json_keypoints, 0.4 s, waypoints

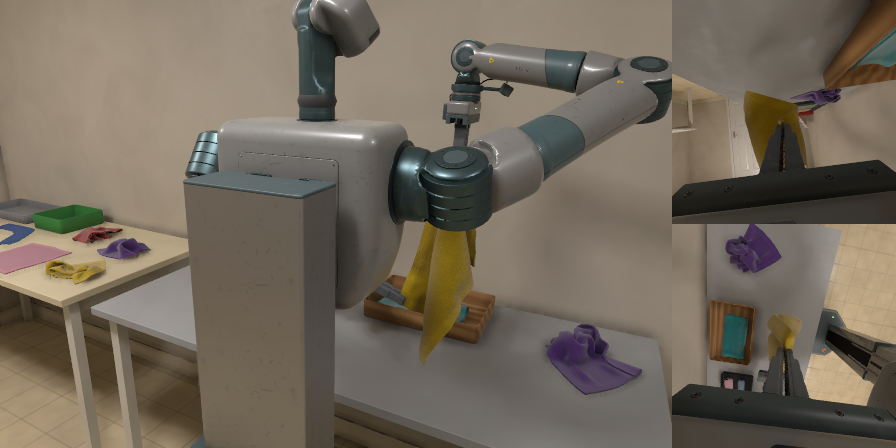R 459 -144 1328, -1 4 -100, -100 0 1, 4. L 482 -13 970, 0 -95 -33, 100 0 1, 4. Base. Camera -666 -418 1532, 85 45 -28, 47 -88 1
{"right": {"points": [459.9, -148.4, 1447.6, 470.8, -143.7, 1327.6, 446.7, -143.8, 1327.8]}, "left": {"points": [482.2, 100.1, 1008.6, 493.9, -13.4, 969.6, 470.3, -13.3, 969.5]}, "base": [0.0, 0.0, 0.000]}

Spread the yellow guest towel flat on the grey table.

{"right": {"points": [482.0, -185.9, 1421.4, 491.9, -171.6, 1302.2, 471.9, -171.6, 1302.2]}, "left": {"points": [501.6, 152.0, 1070.7, 514.5, 52.8, 1003.3, 488.7, 52.8, 1003.2]}, "base": [-0.1, 0.2, 0.000]}
